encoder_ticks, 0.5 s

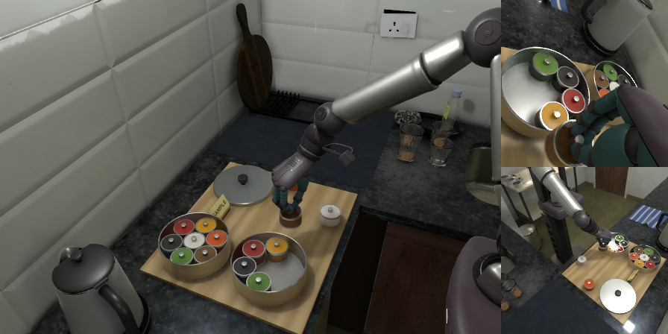R joints 55 43 41 99 15 39 -91, 527 -97 146, 0 0 -100, 59 81 0, 4, tips 15 37 124, 24 57 125, 6 55 125, -10 42 56, -22 41 51. Torso joints 741. Base. Camera 267 593 834, 37 -70 -61, -90 -44 -5
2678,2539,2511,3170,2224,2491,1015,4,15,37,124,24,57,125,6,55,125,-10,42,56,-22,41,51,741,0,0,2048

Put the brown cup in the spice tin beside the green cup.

2583,2477,2559,3317,2273,2355,1063,0,16,47,121,23,52,124,6,51,123,-11,42,56,-21,41,52,741,0,0,2048
